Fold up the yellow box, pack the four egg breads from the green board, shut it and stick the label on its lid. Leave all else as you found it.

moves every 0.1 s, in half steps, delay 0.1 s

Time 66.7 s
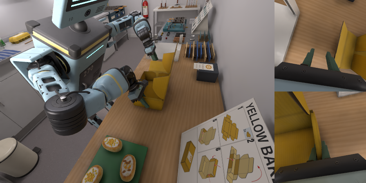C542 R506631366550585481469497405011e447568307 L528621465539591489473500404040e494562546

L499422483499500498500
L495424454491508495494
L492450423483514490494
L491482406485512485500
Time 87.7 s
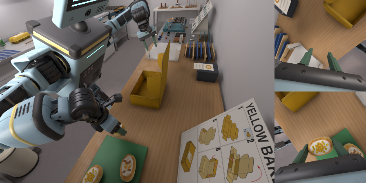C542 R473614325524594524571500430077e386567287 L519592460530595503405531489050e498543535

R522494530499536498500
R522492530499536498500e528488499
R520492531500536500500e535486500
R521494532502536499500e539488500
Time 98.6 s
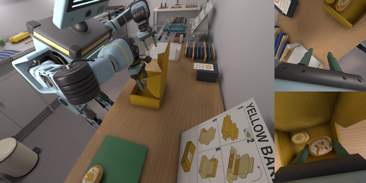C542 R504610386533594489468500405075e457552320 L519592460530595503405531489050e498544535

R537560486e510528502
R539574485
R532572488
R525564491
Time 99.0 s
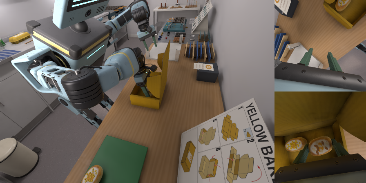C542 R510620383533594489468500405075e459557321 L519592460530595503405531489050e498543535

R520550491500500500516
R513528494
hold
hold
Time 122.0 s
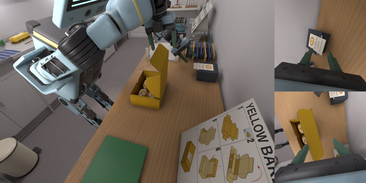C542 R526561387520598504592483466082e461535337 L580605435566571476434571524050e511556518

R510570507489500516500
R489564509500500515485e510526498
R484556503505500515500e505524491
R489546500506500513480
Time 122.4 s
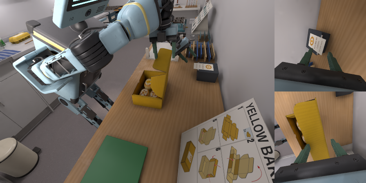C542 R528573388510599496594489467069e465540342 L580606435566571476434571524050e511556518

R490536502504500509500
R487522506503500507485
R489514505
R489512505
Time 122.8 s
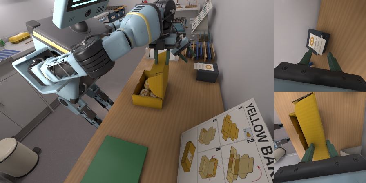C542 R525581389501600500594499467039e466544340 L580605435567571476434571524050e511556518

R476518510495500489500
R461524515493500479500
R452530519491500475500
R450534520491500475500
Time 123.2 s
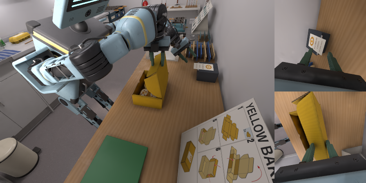C542 R519584391508600498594492467038e464545335 L580606435566571476434571524050e511556518

R453540518491500475500e484496474
R458544519492500477500e487494481
R462550517493500479500
R465552515493500479500 L506504499
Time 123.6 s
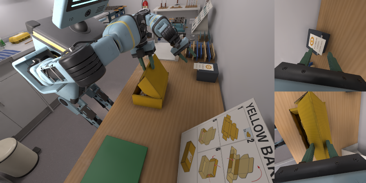C542 R508591394526596491591472469039e461544330 L580605435567571476434571524050e511556518

R471552513493500479500 L524522494
R476550510496500480500 L539538489500502500500
R484544507496500486500 L542544486
R487538506497500493500 L534536487500500500460
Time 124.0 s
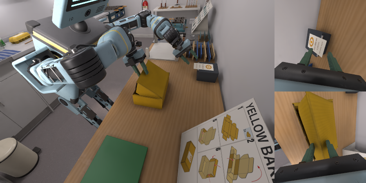C542 R501602397541590486585457470039e461546329 L584610434566571476434571525050e512558515

R491534504 L519520494500500500460
R488540503501500502516 L506506499500500500460
R479538507 L502500499500500500471
R468536512500498509528 L502500499
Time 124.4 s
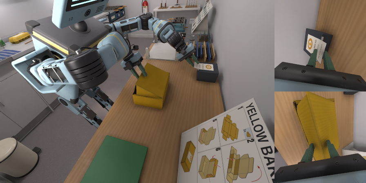C542 R500605398547587484582450470042e462547330 L589615432566571475434571525021e514561511

R474522511
R475532509e507510506 L495512502
R483538505e507514506 L495498502
R493534503501500502500e507518506 L498476501
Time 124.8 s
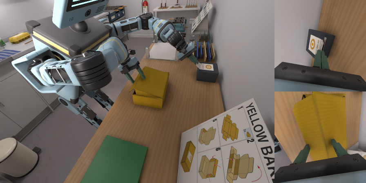C542 R494613400545588484583452471073e464550332 L590612432568569475435572524000e514561512

R496528502e504516500 L498452501
R496520502 L497440499
R496518502 L490436502
R496510502 L483426505e490462511
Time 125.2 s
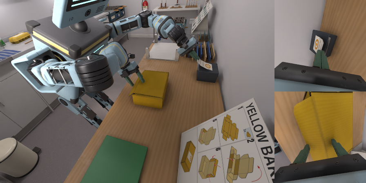C542 R493619400545588484583452471073e465553333 L589604432566571475434571525000e513557511

R488472499 L474424511e484460522
R477432488502502505500 L464430513e483464525
R477426453504510505500 L439454516
R479448417503518507500 L415484516
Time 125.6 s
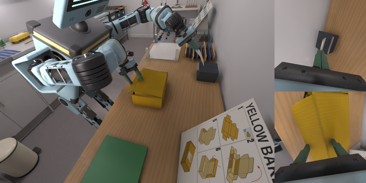C542 R490612399544588485583453470072e464549331 L584588434566571475434571525000e510549515

R483462396504522509500 L406500515500498500500
R484466389506524508500e419492411 L403502514e478492540
R483468387506524508500e412494419 L402500517e479490536
R481466388504524509500 L402500517e481492530
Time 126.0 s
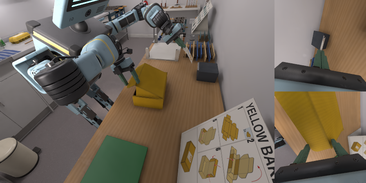C542 R487603378537591482580459456072e449546313 L564586437567571476434571524000e506547525

R482466390503522507500 L402500517500498500500e483492525
R482468390503522507500 L402500517e484492522
R482468390504524509500 L402500517501498502500e487492515
R484470398504522509500 L411502515e489488509
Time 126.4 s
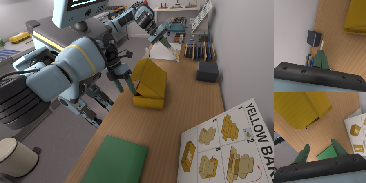C542 R483595354528594480573466441072e428547298 L543585441567570476434571523000e501545531

R490482437502512505500 L445502509
hold
hold
L502502499
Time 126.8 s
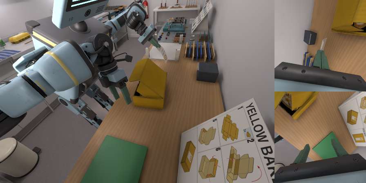C542 R480591339522595480569470434072e418549293 L530585443567571477433571523000e500543533

R500500500
hold
L499500498
R500500500 L499500498
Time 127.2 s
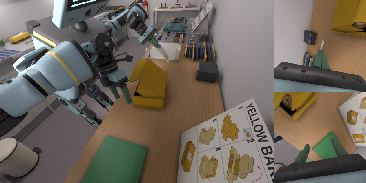C542 R481591340522595479569470434072e418549293 L530585443567571477433571523000e500543533

hold
hold
R520494539504490509497
R541488578510478517500
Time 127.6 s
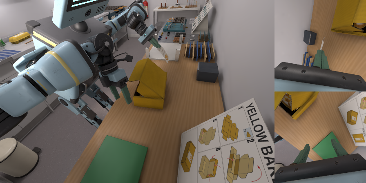C542 R481591340522595479569470434072e418549293 L530585443567571477433571523000e500543533

R552484593512474521500
R549486592512474523500e589482557
R547486591514474522500e585484563
R546484589513474520500e580490568
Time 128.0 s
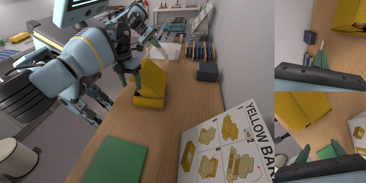C542 R490588358509599490583487446069e437545304 L530585443567571477433571523000e500543532

R546486589513472520500e578496573
R543490593513472520500e573502577
R536494596511476519500e566504580
R528506593510480517500e559510579
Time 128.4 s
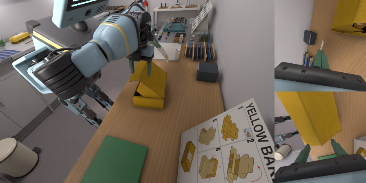C542 R500585378494600500593506464069e454543320 L530585443567571477433571523000e500543532

R514530572507486512500
R499554548505490507500
R493554523502496499500
R492542508499500494500
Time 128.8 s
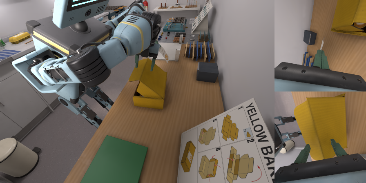C542 R503591395483598504595518476069e464548333 L530585443567571477433571523000e500543532

R490530502498500486500
R490524502495500478497
R496520502492500471500e486486482
R500518500491500465494e484480483
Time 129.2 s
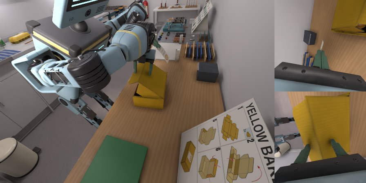C542 R501598396490599503597510476070e463550330 L530585443567571477433571523000e500543533

R504514498491500465500
R505510498492500466493
R508508499493500468500
R508506499492500471493
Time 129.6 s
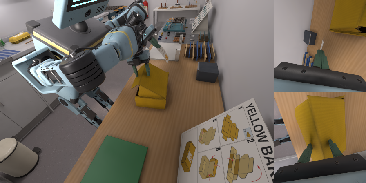C542 R501601396519598496595480476054e460547327 L530585443567571477433571523000e500543533

R510504498491500469500
R510502498492500471500
R505502498496500482500
hold
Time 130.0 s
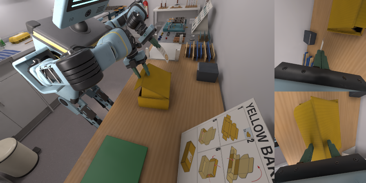C542 R503602395541591490588458478047e459545327 L530585443567571477433571523000e500543533

hold
R500502500498500501492
hold
R500500500500500500500
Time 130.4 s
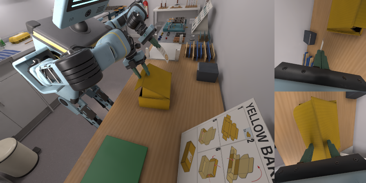C542 R503602395543590490587455478039e459545327 L530585443567571477433571523000e500543533

hold
hold
hold
hold
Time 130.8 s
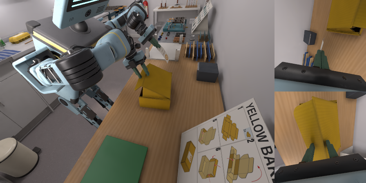C542 R503602395543590490587456478039e459545327 L530585443567571477433571523000e500543533

R502502499
hold
R504502498
hold
R502502499
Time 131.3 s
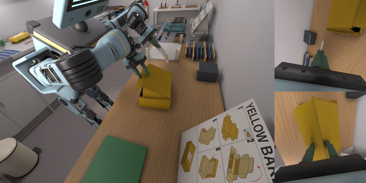C542 R503603395543590490587456478039e459545327 L530585443567571477433571523000e500543533

hold
hold
R506484504503500516521
R511468510507500532540
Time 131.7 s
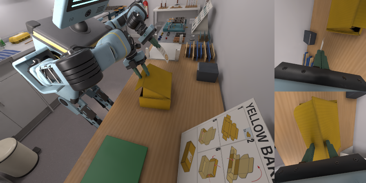C542 R504603395543590490587456478039e459545326 L530585443567571477433571523000e500543533

R516468511510498537540
R516480506510498537540e512504517
R517492499509500535538e515510520
R520502496509500535500e519518522
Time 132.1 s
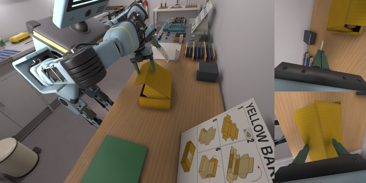C542 R506597397518598496595481477085e461545330 L530585443567571477433571523000e500543533

R522508495509500535500
R522510495509502535500
R522508495509502535500
R519506494508500534500
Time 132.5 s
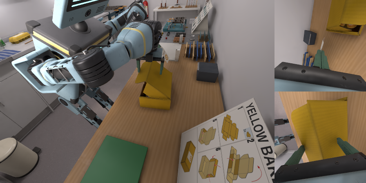C542 R510597396494600502597506477108e466550336 L530585443567571477433571523000e500543532

R512504497506500519500
R504502498502500505500
hold
R500500500
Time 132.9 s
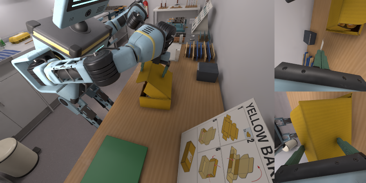C542 R514598396475596507594526477108e469554341 L530585443567571477433571523000e500543532

hold
R501502502
R499510503501500502500
R497520503
R495524504498502496500
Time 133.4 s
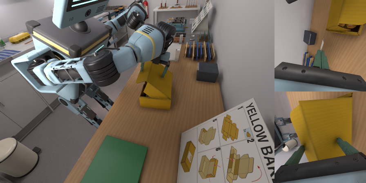C542 R513599396474596507594527478108e469554341 L530585443567571477433571523000e500543533

R493522503496502491500 L500500500
R492518501497500488500
R496516500497498488493e493494484
R500512500498500490500
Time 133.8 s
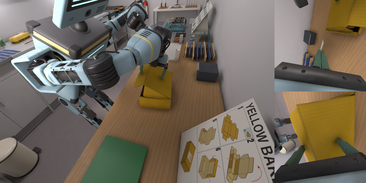C542 R512603396478597506595522476108e469556339 L530585443567571477433571523000e500543533

R502508499499500492495
R504506498498500495500
R504506498498500496494
R506506499498500496500
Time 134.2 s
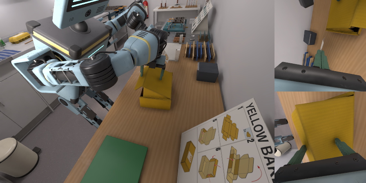C542 R512606396486599504596515476096e468555337 L530585443567571477433571523000e500543533

R506506499499500494495
R505504498499500494500
R504504498498500496493
R505504498498500496500
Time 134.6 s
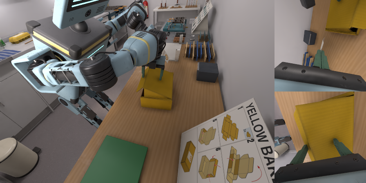C542 R513607396490599503597511476086e467555336 L530585443567571477433571523000e500543533

R506504499498500495494
R507504497
R505504498498500496494
R506502499
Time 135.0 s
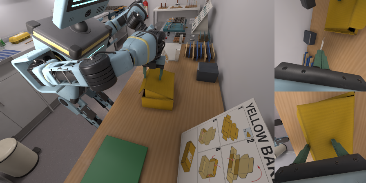C542 R514607396493600502597507476074e467555336 L530585443567571477433571523000e500543533

R506502499
hold
hold
R500500500502500499494
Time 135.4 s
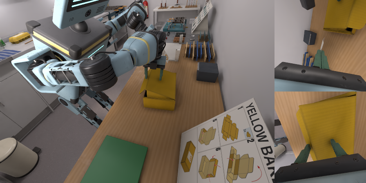C542 R515607396494600501597506476068e467555336 L530585443567571477433571523000e500543533

hold
hold
hold
hold
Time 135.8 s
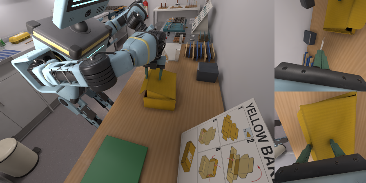C542 R515607396494600502597506476063e467555336 L530585443567571477433571523000e500543533

R499458498499500498500 L534508472498512496500
R495416498498500496460e490454502 L566518442496524495500
R481410502500500496460e482444495 L577522431496528495500
R466428506500500496460 L578522433495528493500
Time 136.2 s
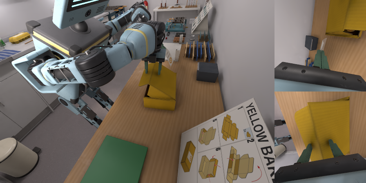C542 R514596395496600502597504476050e466550336 L539588435565569468437572529000e502546530

R444454512503500492460 L577522431494530492500
R428482516506500489472 L577522431495530493500e522518466
R432512515508500488500 L575520432495528493500
R448540510510500489500 L568520431493528494500
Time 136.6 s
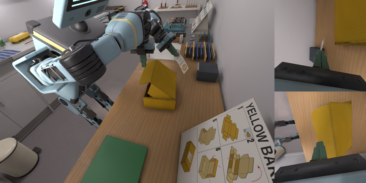C542 R503588398502600504597499476000e461543330 L554592422560565454447576538000e508550523

R474572505511500491500 L553522426493528494500
R495586502510500493500e493544470 L533522422495528493500
R500558500e498528486 L510524415495526493500
R500518500502500499500 L491526410495524493500
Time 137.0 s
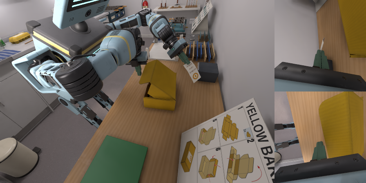C542 R496603399509599512597494475000e458550322 L566598403550561439460580546000e513555512

L474524406495524493500e515516434
L464528404496522495500e512516429
L461530406497516497500e510522428
L461530417e506524434
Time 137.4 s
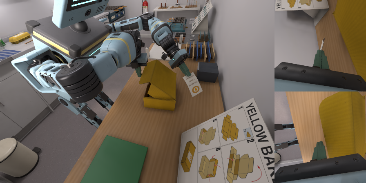C542 R496604399510599512597493475000e458552322 L560604383541557429471582549000e516558497

L474518450
hold
R498500501
hold
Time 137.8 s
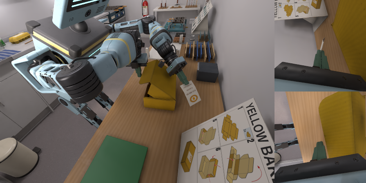C542 R496603399510599512597493475000e458552322 L556607374541556428472583549000e517562488

hold
hold
hold
L501500502
hold
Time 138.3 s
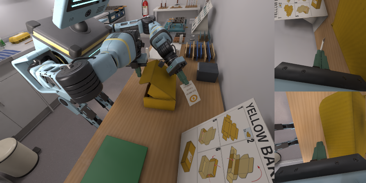C542 R496603399510599512597493475000e458552322 L556607374541556428472583549000e517562488

hold
hold
R504504500 L496508502
R506506499 L492516501
R504510500 L492516501
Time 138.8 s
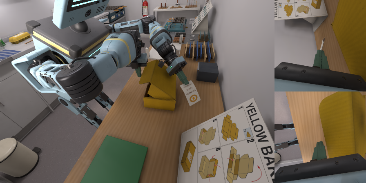C542 R497604399510599512597493475000e458552322 L555607374541556428473583549000e517562488

R502512499 L495510502
hold
L498504501
hold
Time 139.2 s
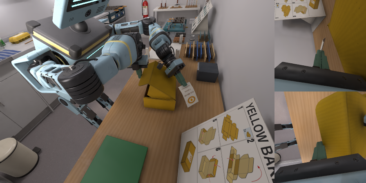C542 R497606399510599512597494475000e459553322 L554610374540556428472583549000e517564489

hold
R500500500
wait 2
R500498500
hold
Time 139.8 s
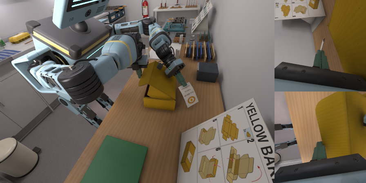C542 R497606399510599512597493475000e459553322 L554610374540557428472582549000e517564489

hold
hold
R503512501499500498500
R504522500498500496500
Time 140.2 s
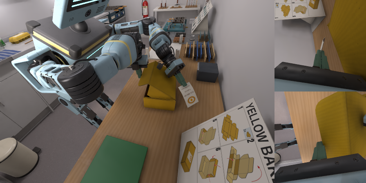C542 R497605399510599512597494475000e459553322 L554610374540557428472582549000e517564489

R508522499499500494500
R512516497498500490500
R517516495497500488500
R522518495497500488500
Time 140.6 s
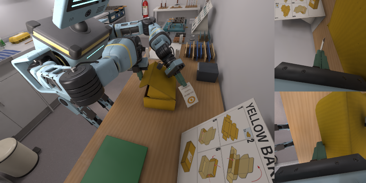C542 R499610398515598511596488475000e459555322 L554610374540556428472583549000e517564489

R527516492496500486500
R529514492495500483500 L500502500
R529510492494500481500
R531510491496500482500e500494500 L498504501
